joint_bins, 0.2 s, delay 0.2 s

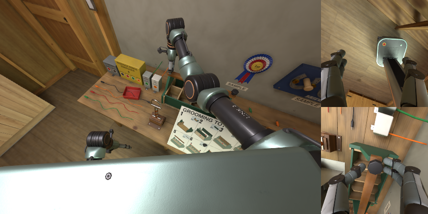R joints 64 -13 41 -6 -106 24, 672 -103 257, 0 0 -100, 97 -23 0, 40, tips 0 -29 145, 12 28 146, -12 28 146. L joints -31 6 128 5 -96 94, 251 255 29, 0 0 -100, 0 -100 0, 126, tips 0 75 145, 12 -74 147, -12 -74 147. Torso joints 837. Base. Camera 120 -3 742, 50 -3 -87, -6 -100 0

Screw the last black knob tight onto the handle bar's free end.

129 128 127 128 128 45 82 128 128 128 128 128 128 128 128 128 128 128 128 128 128 128 255 128 128 128 128 128 128 128 128 128 128 128 128 128
